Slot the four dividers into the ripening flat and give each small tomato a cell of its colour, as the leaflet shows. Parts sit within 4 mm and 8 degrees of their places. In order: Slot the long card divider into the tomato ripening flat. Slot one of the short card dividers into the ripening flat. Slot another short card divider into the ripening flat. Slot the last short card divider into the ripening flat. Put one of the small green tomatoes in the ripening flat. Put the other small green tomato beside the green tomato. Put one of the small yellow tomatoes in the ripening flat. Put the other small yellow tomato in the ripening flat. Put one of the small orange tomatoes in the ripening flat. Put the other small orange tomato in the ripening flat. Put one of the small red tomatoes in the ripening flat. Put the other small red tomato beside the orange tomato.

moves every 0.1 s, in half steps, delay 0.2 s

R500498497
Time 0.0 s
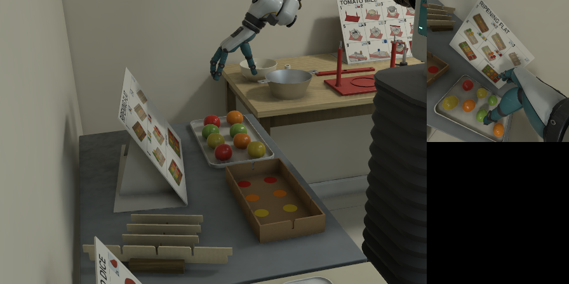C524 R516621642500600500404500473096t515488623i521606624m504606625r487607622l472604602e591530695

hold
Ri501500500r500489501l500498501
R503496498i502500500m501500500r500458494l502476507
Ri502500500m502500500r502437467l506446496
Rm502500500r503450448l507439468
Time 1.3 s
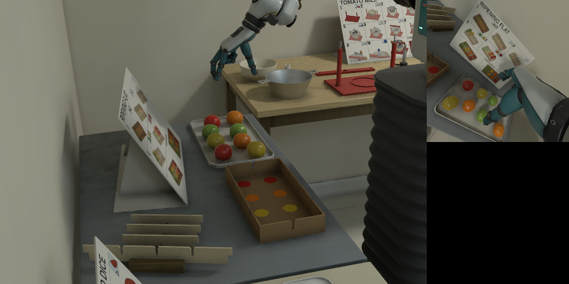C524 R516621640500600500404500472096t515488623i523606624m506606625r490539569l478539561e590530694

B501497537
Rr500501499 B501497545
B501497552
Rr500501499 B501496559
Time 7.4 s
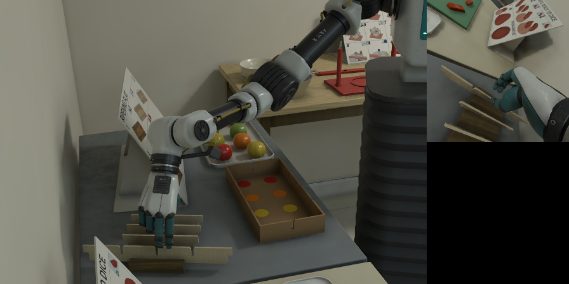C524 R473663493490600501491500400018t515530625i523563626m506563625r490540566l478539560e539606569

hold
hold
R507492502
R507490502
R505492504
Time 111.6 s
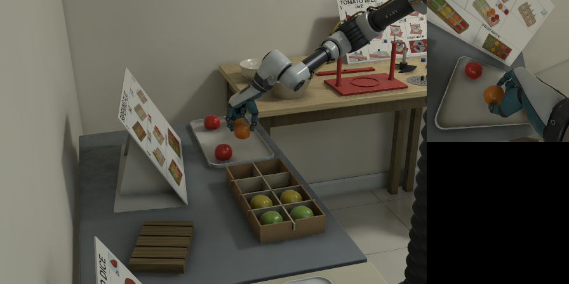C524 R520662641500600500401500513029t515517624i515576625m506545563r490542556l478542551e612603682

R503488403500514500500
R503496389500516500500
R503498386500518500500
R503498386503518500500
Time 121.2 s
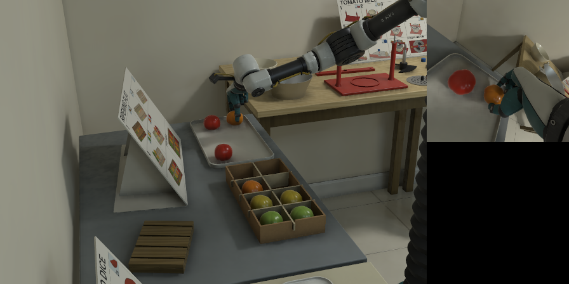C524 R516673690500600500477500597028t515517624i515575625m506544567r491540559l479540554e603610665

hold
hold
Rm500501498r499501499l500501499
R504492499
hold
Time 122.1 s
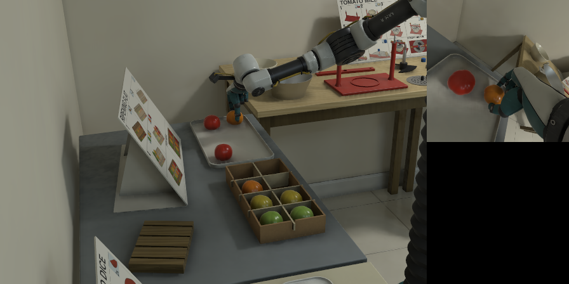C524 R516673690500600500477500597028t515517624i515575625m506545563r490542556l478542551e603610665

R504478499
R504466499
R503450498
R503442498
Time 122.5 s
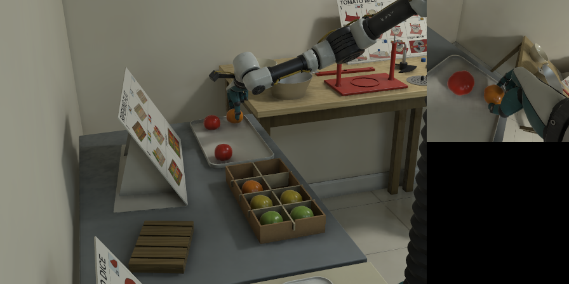C524 R516670690500600500477500597028t515517624i515575625m506545563r490542556l478542551e604608668

R505442484500496500500
R510452466500494500500
R515466439500490500500
R519482414499484498500
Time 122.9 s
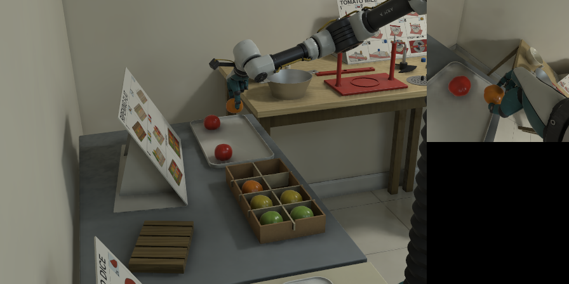C524 R517659687500600500475500597028t515517624i515575625m506545563r490542556l478542551e604602676

R523492396499480498500
R524496391500480500500
R523496389500480500500
R523498389500480500500
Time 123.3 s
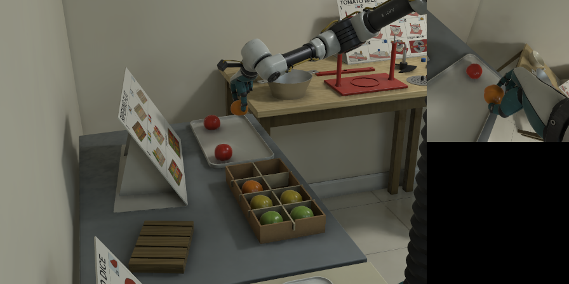C524 R521658667500600500463500593028t515517624i515575625m506545563r490542556l478542551e607607674

R523498389500480500500
R523498389500480500500
R523496389499480498500
R523498389499480498500
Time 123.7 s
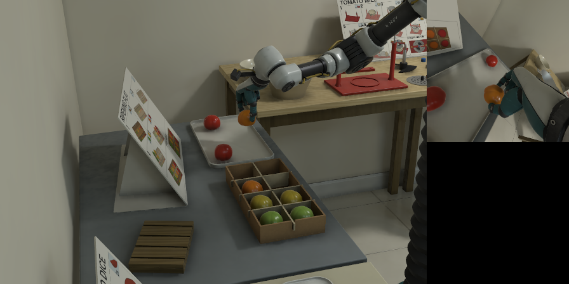C524 R526658645500600500450499587028t515517624i515575625m506545563r490542556l478542551e610620660

R523498389500478500500t500511499r500501499
R524498391500480500500
R524498391500480500500
R522498392500480500500
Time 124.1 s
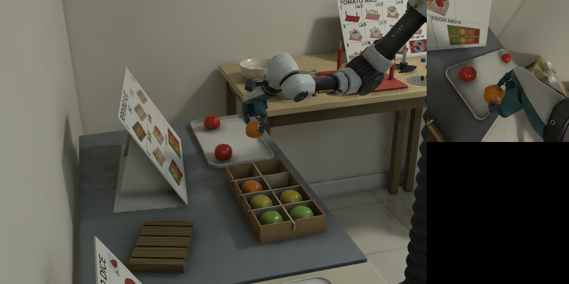C524 R531658622500600500438500578028t515517624i515575625m506545563r490543556l478542551e614629641

R524498391500480500500
R524496391498480501500
R522498392498480501500
R522498392498480501500
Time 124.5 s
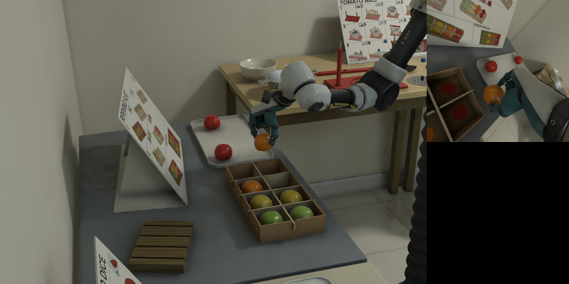C524 R535658599501600501427500568028t515517624i515575625m506545563r490543556l478542551e620633620

R524498393500480500500
R523496399500480500500
R521496413498484501500
R515496439498488501500
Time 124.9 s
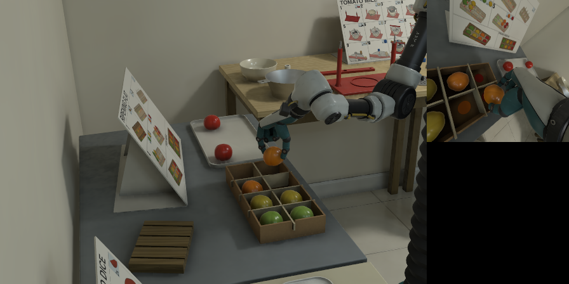C524 R540658577501600501418500557028t515517624i515575625m506545563r490543556l478542551e626632603

R510496466
hold
hold
hold
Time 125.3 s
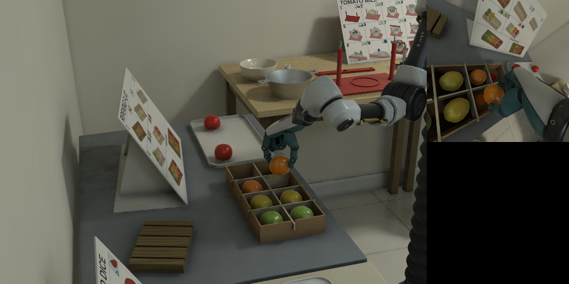C524 R542658568500600500415500553028t515517624i515575625m506545563r490543556l478542551e628631597

hold
hold
R503498500
hold
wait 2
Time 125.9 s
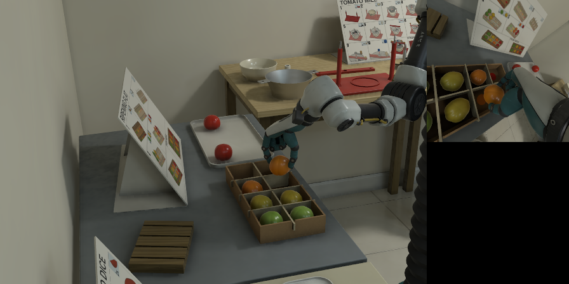C524 R542658568500600500415500553028t515517624i515575625m506545563r490543556l478542551e628631597

R504508499501498502500
R504520499
R506536498
R503544498
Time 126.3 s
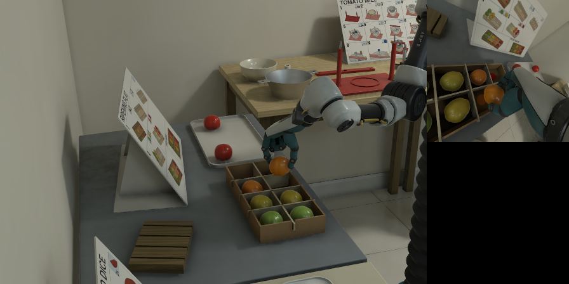C524 R542660568500600500415500552028t515517624i515575625m506545563r490543556l478542551e629631598

R504548499
R503542500
R503530500
R502516499t500508499i501491499
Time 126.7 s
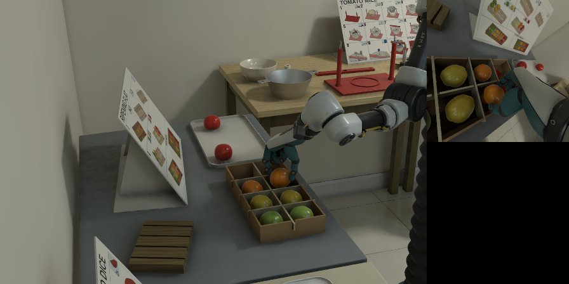C524 R542670568500600501415500552028t515517624i515575625m506545563r490543556l478542551e630633599

Rt500503500i500497500
R503498500t500499500i500501500
Rt500497500i500503500
Rt500497500i500503500
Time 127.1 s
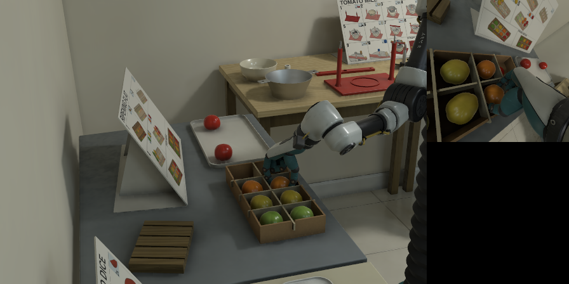C524 R542673568500600500415499552029t515516624i515576625m506545563r490543556l478542551e630633599

hold
Ri500502500m500499503r500499502l500499501
Rm500499507r500497503l500498504
Rm500498507r500498506l500499503
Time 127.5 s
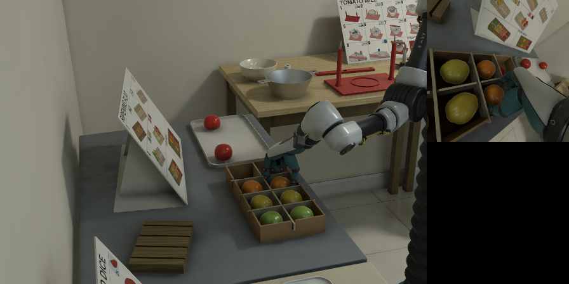C524 R542673568500600500415499552034t515513624i515579625m506544563r490543556l478542551e630633599

Rm500500506r500499504l501499505
Rt500501500m500500505l501499504
Rr500500502l501499504
Rr500500502l500500502
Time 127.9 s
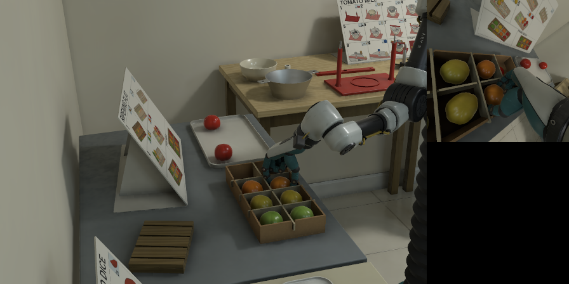C524 R542673568500600500415499552034t515513624i515580625m506543572r490541562l479539557e630633599

Rr500500502l500500502
R502494499r500500502l500500501
R502490499r500500502
R502478499r500500502
R503464500
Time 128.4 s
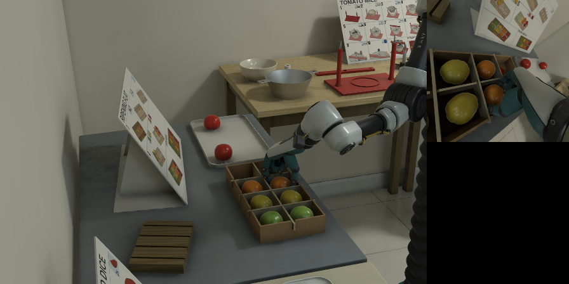C524 R542673568500600500415499552033t515513624i515580625m506543574r490540565l479539560e630633599

R501454504m500500501
R498450514
R489456535t500492500i500508500
R477470564
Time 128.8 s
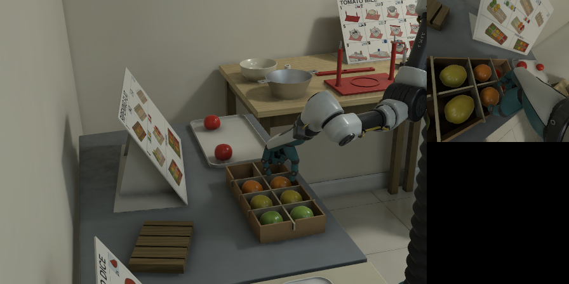C524 R541665569499600500415499552033t515513624i515580625m506543574r490540566l479539560e629632599

R468486588500498500500
R465494600
R461498606500498500500
R461498606500498500500
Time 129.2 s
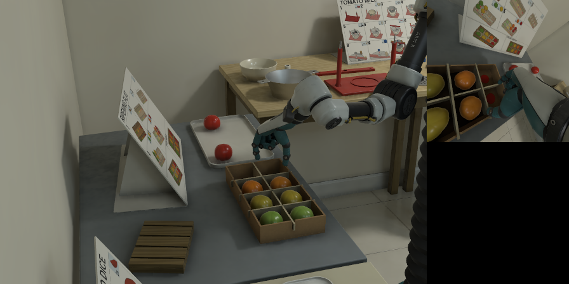C524 R535662585500600500414500551045t515506625i515588625m506543575r490540566l479539560e623634613

R461498606500498500500
R461496606500498500500
R463498604
R462498607501498502500
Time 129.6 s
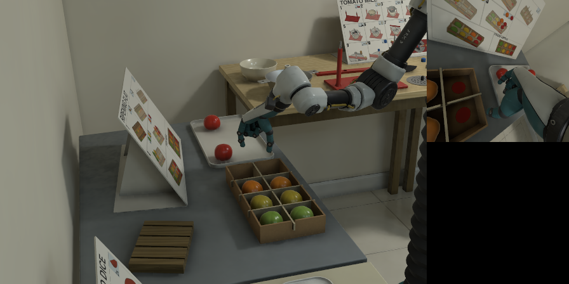C524 R526662607500600500413500550045t515505624i515588625m506543575r490540566l479539560e616632634

R462498607
R461498606500498500500
R461498606500498500500
R461498606500498500500
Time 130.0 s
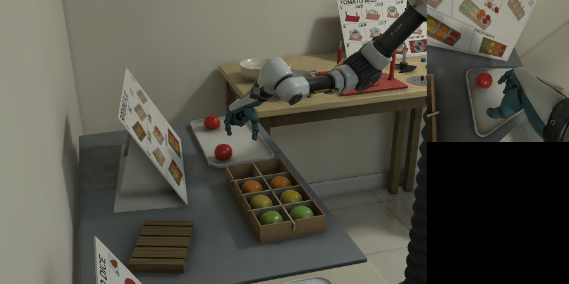C524 R517663630500600500413500549045t515505624i515588625m506543575r490540566l479539560e611623654

R461498603
R461496606501498502500
R461498606
R461498606500498500500
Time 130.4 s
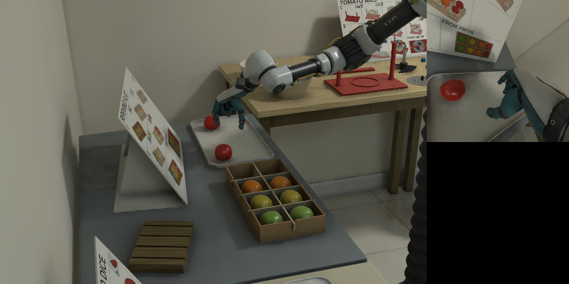C524 R508663652500600500412500547045t515505624i515588625m506543575r490540566l479539560e607612668

R461498603500498500500
R463496599
R470498581501498502500
R480498557
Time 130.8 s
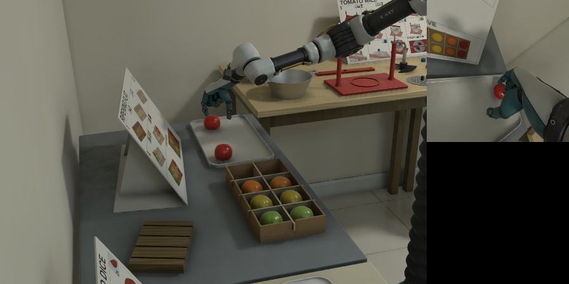C524 R499663674501600500411501546045t515505624i515588625m506543575r490540566l479539560e602605670

R491498532
hold
R504496499
hold
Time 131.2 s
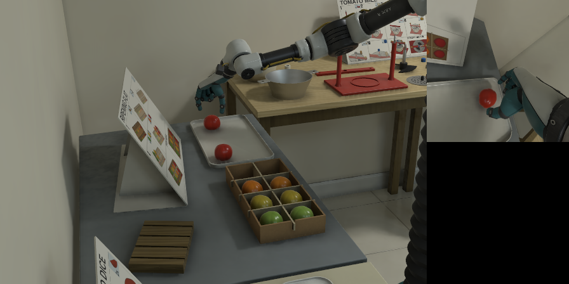C524 R496664682501600500411501546045t515505624i515588625m506543575r490540566l479539560e599604667

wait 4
R503494498
hold
hold
hold
R506506498t500502500i500498500
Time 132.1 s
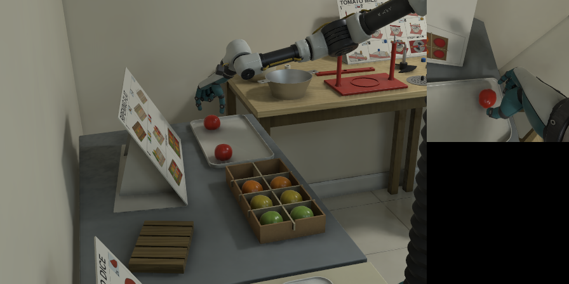C524 R496663682500600500411500545045t515505624i515588625m506543575r490540566l479539560e599604667

R506518498498498501500t501506500i501494500m500500498r500500499l500500499
R504532499t500501500i500499500m500500499r499500500l501500500
R503538500t500506500i500494500m500500499r500500499l500500499
R503532498t499500500i500501500m500500501r500500501l500500501
R503520498t500500499
